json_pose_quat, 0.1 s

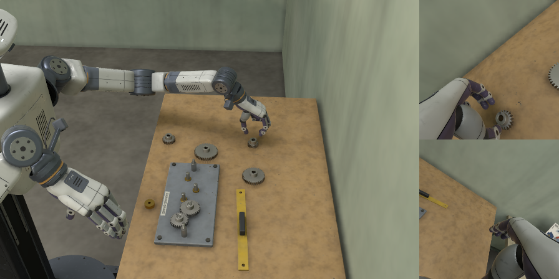R 456 -298 358, 0 0 -100, 100 0 0, 96, tips 15 -12 123, 21 106 124, 4 106 125, -13 107 122, -28 104 102. L 679 421 63, 0 0 -100, -99 -15 0, 36, tips 15 -21 124, 24 -72 125, 6 -72 125, -10 -40 66, -21 -39 60. Camera 840 -865 1105, -19 74 -64, 97 23 -1
{"right": {"position": [0.456, -0.298, 0.358], "rotation": [0.000, -0.707, -0.707, 0.000], "gripper": 0.096, "thumb": [0.015, -0.012, 0.123], "index": [0.021, 0.106, 0.124], "middle": [0.004, 0.106, 0.125], "ring": [-0.013, 0.107, 0.122], "little": [-0.028, 0.104, 0.102]}, "left": {"position": [0.679, 0.421, 0.063], "rotation": [0.001, 0.758, -0.652, 0.002], "gripper": 0.036, "thumb": [0.015, -0.021, 0.124], "index": [0.024, -0.072, 0.125], "middle": [0.006, -0.072, 0.125], "ring": [-0.010, -0.040, 0.066], "little": [-0.021, -0.039, 0.060]}}

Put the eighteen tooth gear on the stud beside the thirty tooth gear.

{"right": {"position": [0.455, -0.298, 0.358]}, "left": {"position": [0.679, 0.421, 0.058], "rotation": [0.000, 0.759, -0.651, 0.002], "gripper": 0.037, "index": [0.024, -0.073, 0.125]}}
